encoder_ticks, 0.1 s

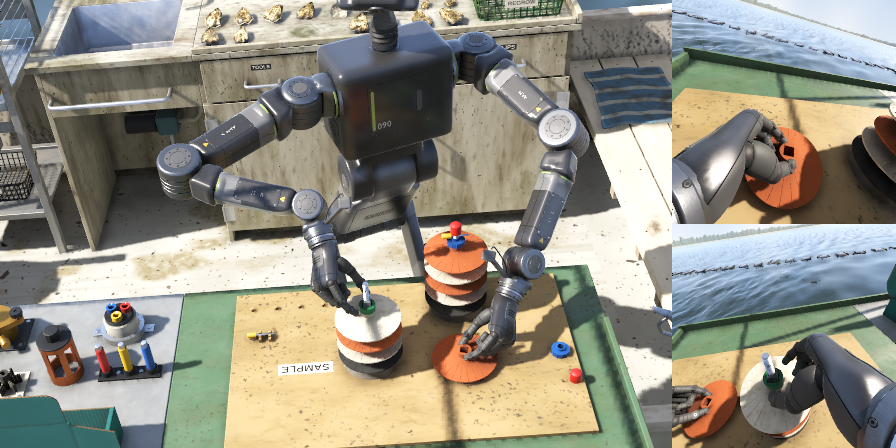R joints 73 75 -85 128 29 -58 129, 481 -274 182, 45 50 -74, 74 -68 0, 30, tips 16 16 124, 15 78 126, 7 43 74, -10 40 66, -22 39 60. L joints 83 13 -124 66 63 4 96, 582 -74 47, -12 -74 -66, -99 16 0, 12, tips 15 -28 124, 15 -67 126, 7 -44 70, -10 -41 62, -21 -40 56. Torso joints 364. Base. Camera 1807 -693 1538, -74 22 -64, 34 94 -8
2882,2903,1078,3504,2374,1393,3516,30,16,16,124,15,78,126,7,43,74,-10,40,66,-22,39,60,2996,2200,643,2796,2770,2092,3144,12,15,-28,124,15,-67,126,7,-44,70,-10,-41,62,-21,-40,56,364,0,0,2048

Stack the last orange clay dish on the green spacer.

2907,2959,1105,3540,2422,1371,3502,30,16,16,124,15,78,126,7,43,74,-10,40,65,-22,39,59,3029,2231,697,2862,2770,2020,3139,0,16,-34,122,15,-60,124,7,-44,67,-10,-41,59,-21,-40,54,364,0,0,2048
